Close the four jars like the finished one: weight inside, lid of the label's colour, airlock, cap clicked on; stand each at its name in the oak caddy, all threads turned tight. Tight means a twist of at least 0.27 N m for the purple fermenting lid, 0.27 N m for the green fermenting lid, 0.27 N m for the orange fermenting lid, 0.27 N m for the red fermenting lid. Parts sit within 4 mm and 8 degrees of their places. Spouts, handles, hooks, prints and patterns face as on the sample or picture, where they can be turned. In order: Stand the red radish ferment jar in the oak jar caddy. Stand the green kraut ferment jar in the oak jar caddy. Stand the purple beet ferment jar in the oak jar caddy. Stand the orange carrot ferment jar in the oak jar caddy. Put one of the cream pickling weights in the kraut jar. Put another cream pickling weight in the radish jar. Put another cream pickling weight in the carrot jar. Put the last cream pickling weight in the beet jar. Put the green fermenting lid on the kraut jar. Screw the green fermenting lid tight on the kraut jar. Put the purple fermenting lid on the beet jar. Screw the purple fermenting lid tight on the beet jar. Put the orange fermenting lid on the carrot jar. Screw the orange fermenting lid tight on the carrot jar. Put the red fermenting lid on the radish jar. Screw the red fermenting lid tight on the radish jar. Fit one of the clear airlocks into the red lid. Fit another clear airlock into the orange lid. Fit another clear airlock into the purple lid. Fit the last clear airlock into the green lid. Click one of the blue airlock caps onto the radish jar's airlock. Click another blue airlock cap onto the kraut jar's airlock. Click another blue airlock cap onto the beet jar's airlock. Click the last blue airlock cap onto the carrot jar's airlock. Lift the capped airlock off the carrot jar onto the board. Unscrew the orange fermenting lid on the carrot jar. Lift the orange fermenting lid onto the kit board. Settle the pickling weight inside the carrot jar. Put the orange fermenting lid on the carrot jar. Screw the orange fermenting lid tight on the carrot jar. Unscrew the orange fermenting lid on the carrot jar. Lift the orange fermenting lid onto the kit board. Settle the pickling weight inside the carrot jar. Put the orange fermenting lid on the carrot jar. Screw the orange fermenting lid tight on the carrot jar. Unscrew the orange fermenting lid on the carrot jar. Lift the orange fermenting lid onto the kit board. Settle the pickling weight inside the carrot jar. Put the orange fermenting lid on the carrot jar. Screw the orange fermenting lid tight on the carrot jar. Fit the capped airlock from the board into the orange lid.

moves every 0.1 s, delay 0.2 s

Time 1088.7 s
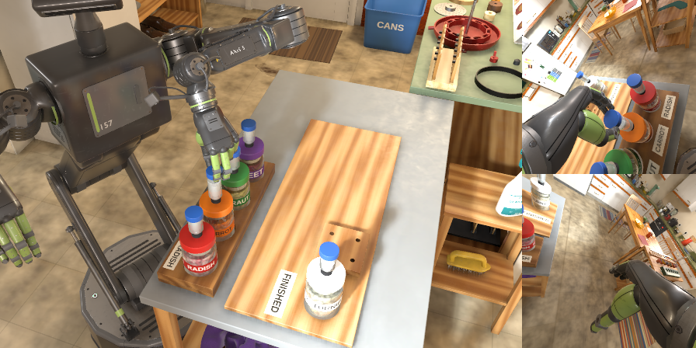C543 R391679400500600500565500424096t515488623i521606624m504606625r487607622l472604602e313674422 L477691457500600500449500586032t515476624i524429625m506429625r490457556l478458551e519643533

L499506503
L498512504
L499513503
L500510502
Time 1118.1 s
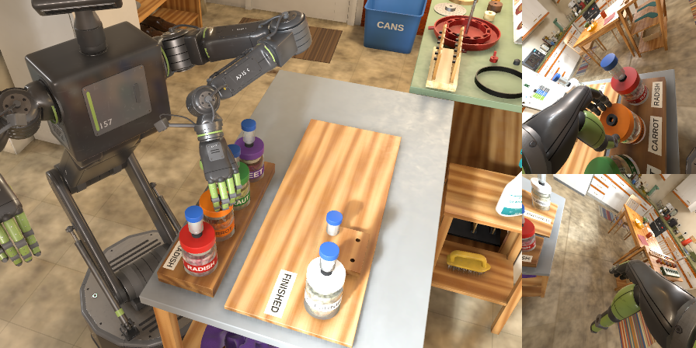C543 R391678400500600500565500424096t515488623i521606624m504606625r487607622l472604602e313673422 L476713457502600497459503591056t511489624i521418625m504418624r488422622l472420609e522649534

L500505503501478501500e489498478
L500500503t504498501
L500494502
L500491502
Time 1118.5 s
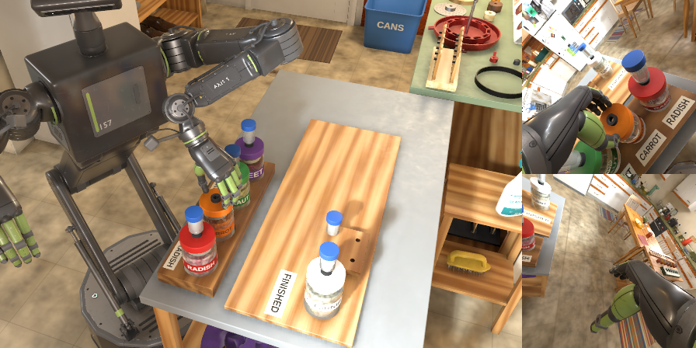C543 R391679400500600500565500424096t515488623i521606624m504606625r487607622l472604602e313674422 L476712457502600499423502563056t512488624i521417625m504417624r488422622l472420609e515646520

Lt501501500r500495500l500495500
hold
hold
hold
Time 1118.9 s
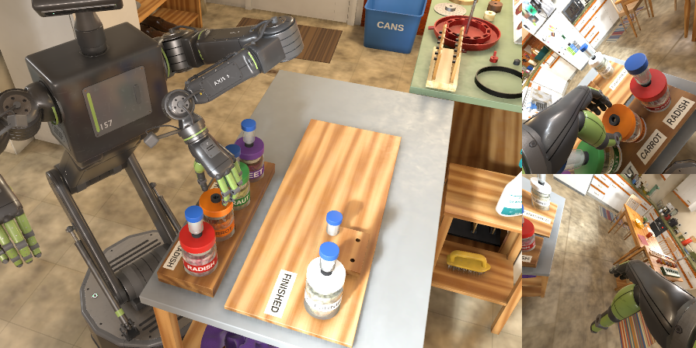C543 R391679400500600500565500424096t515488623i521606624m504606625r487607622l472604602e313674422 L476710457501600499422502563054t515487624i521418625m504418625r488419622l472417609e515645520

hold
L500499501500509500500t500505500i500495500m500496500r500496500l500496500
L500499501500520500500t500517500i500484500m500484500r500484500l500487496
L500499502500533500500t500519500i500485501m500481500r500481500l500486495
L500499502500542500500r500487499l500489495e517510539
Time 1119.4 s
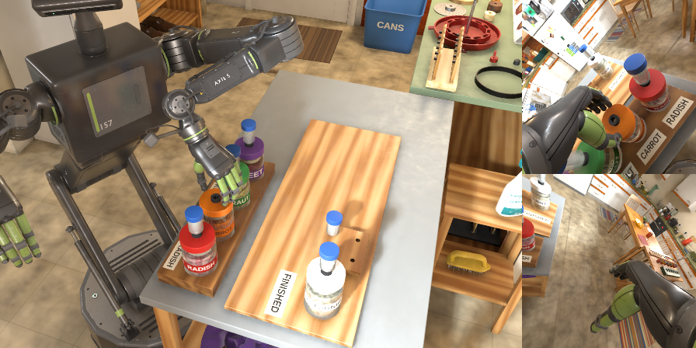C543 R391679400500600500565500424096t515488623i521606624m504606625r487607622l472604602e313674422 L476710457501600499426502567057t515489624i521417625m504417625r488416622l472414609e516645521

L499499502500546500500i500494499
L499499502500546500500i500496499l500499500e511508536
L499499502501543501500l500499500
L499498502500540501500e503503517
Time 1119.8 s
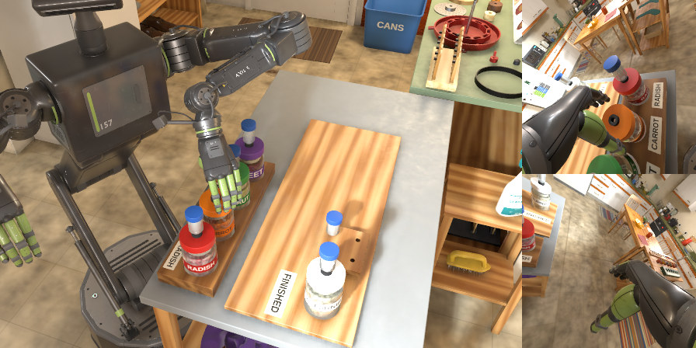C543 R391678400500600500565500424096t515488623i521606624m504606625r487607622l472604602e313674422 L476710457501600499473501596093t515508624i521401626m504398625r488398621l472399604e522649536

L499498502499538501500
L500498502499537500500
L501499503500537500500e503515496
L501499503500540500500
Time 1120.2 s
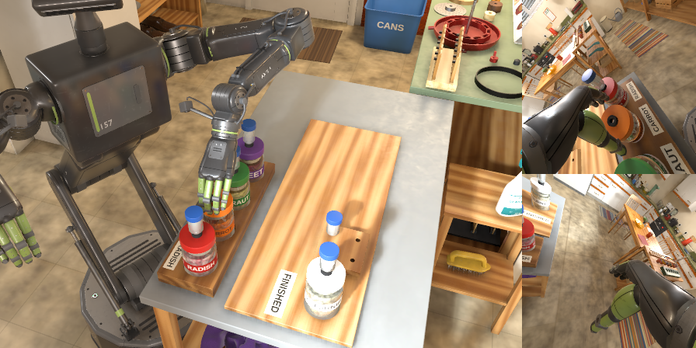C543 R391679400500600500565500424096t515488623i521606624m504606625r487607622l472604602e313674422 L475710458500600499533501594095t515508624i521398625m504398625r488398621l472398604e524651544

L500499503500543500500
L501500503500545500500e498517475
L502499504500547500500
L502498503500548499500
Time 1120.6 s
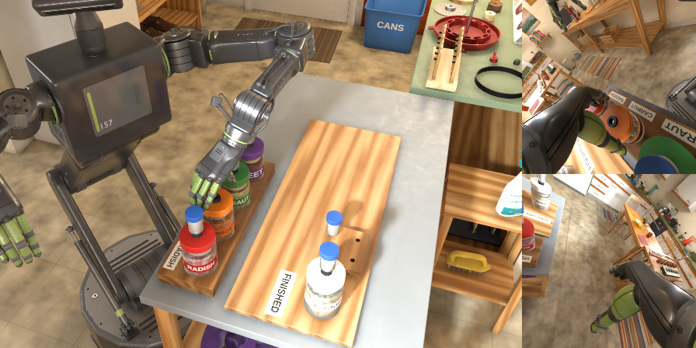C543 R391679400500600500565500424096t515488623i521606624m504606625r487607622l472604602e313674422 L476710459500600500579500561095t515508624i521398625m504398625r488398621l472398604e525659540

L502499503500548499500e487506460
L503499502500547500500
L504499502500546500500
L503499501500539499500e483499468
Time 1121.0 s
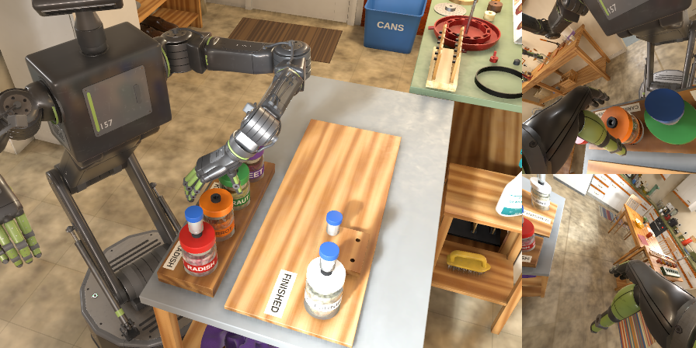C543 R391679400500600500565500424096t515488623i521606624m504606625r487607622l472604602e313673422 L477710459500600500600500495095t515508624i521398625m504398625r488398621l472398604e522664525

L503500501500529499500
L502500501500517499500
hold
L500500502499501499500
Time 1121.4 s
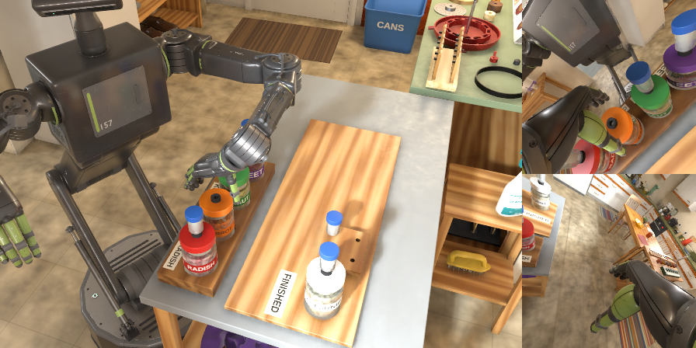C543 R391679400500600500565500424096t515488623i521606624m504606625r487607622l472604602e313674422 L478710459499600500581501442095t515508624i521398625m504398625r488398621l472398604e515664512

hold
L500499501
hold
L500500501
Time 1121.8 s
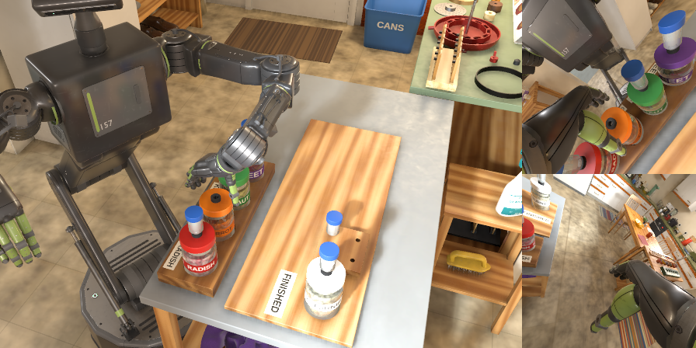C543 R391679400500600500565500424096t515488623i521606624m504606625r487607622l472604602e313674422 L478710459500600500578500437095t515508624i521398625m504398625r488398621l472398604e515665511

L501505501
L501512501
L501515501
L500513501
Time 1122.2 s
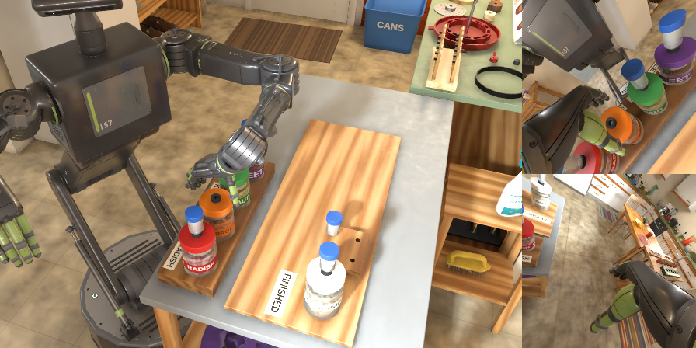C543 R391679400500600500565500424096t515488623i521606624m504606625r487607622l472604602e313674422 L478711459500600500578500437095t515508624i521398625m504398625r488398621l472398604e515665511

L500508501e499501498
hold
L500499502
hold
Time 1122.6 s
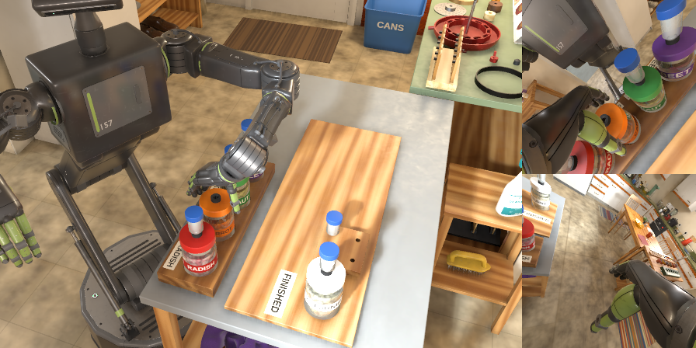C543 R391679400500600500565500424096t515488623i521606624m504606625r487607622l472604602e313674422 L478716459500600500578500437095t515508624i521398625m504398625r488398621l472398604e515668511

Lt500497500i500504500m500504500r500504500l500503501
Lt500488500i500513500m500513500r500513500l500509504
Li500512500l500507503
Lt500495501i500503501m500502501r500505500l500505502
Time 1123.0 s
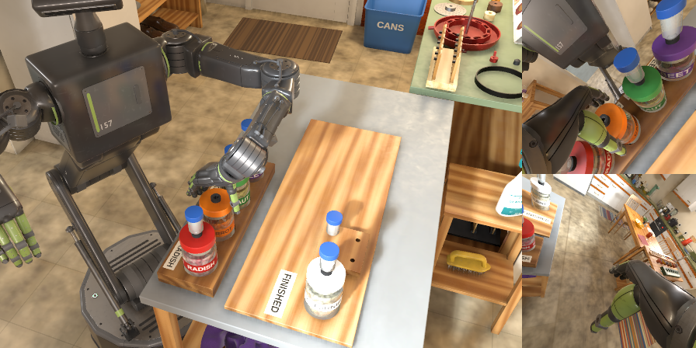C543 R391679400500600500565500424096t515488623i521606624m504606625r487607622l472604602e313674422 L478716459500600500578500437093t515507624i521399625m504399625r488399621l472399604e515667511

Lt501485501i500506501m500503500r500502500l501503502
Lt501470499i499513501m500507500
Lt502465496i499517499m500510499
L499499502500492500500t501466495i499517499m500511499r500506500l500502501
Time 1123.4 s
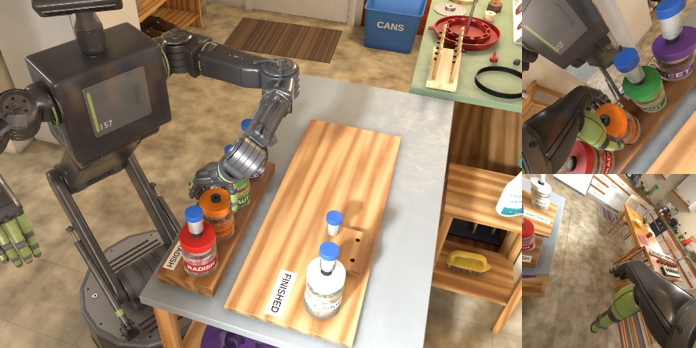C543 R391679400500600500565500424096t515488623i521606624m504606625r487607622l472604602e313674422 L478716459500600500578500437074t515497625i521409626m504406626r488410621l472407608e515667511

L498499502500481500500i500518499m500512499l500502501
L497499503500468501500
L496499503499458501500r500506500e517499533
L496499502499453500500e517496538
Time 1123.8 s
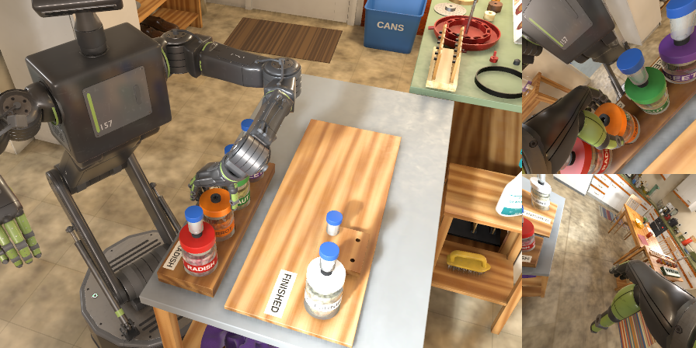C543 R391679400500600500565500424096t515488623i521606624m504606625r487607622l472604602e313674422 L478717459501600500585499448071t516494625i521411626m504407625r488410621l473410609e516668514

L495499501500451500500e514493538
L496499500500451500500e512491539
L496499500499451500500t500467496i499516499e508487535
L497499499499454501500t499468496m500510499e505483530
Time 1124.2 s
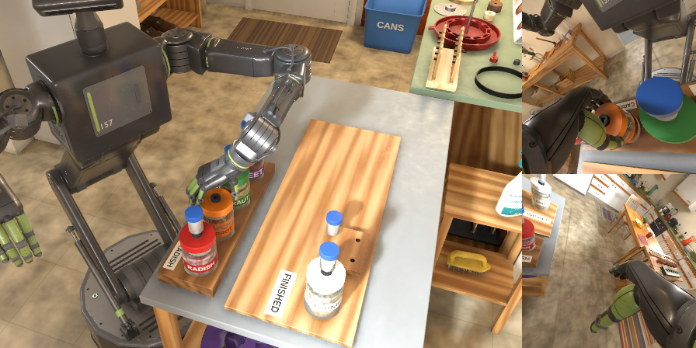C543 R391678400500600500565500424096t515488623i521606624m504606625r487607622l472604602e313674422 L476716460501600500599499512071t516495625i522411626m504408625r487411621l473410609e523666529

L497499498499457501500e499471519
L498499498500460500500t499470497i499515500e493455509
L499499499500465500500m500510500r501505500e490456503
L499499499500468501500t500471497i499514500
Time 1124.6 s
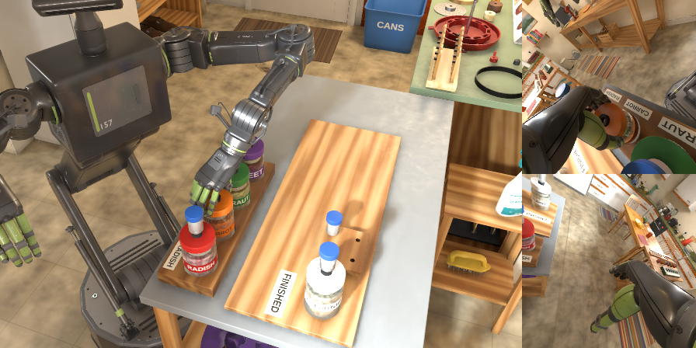C543 R391678400500600500565500424096t515488623i521606624m504606625r487607622l472604602e313674422 L475716459501600500569500572071t515495625i521411626m504407625r487411621l473410609e525658541

L499499499500468501500t501470497i499515500
L500500499500467500500t502468496i499516499m501511499
L500499498500465500500t502466495i499519499m501514499l500501500
L500499498500461500500r501506500l500502500
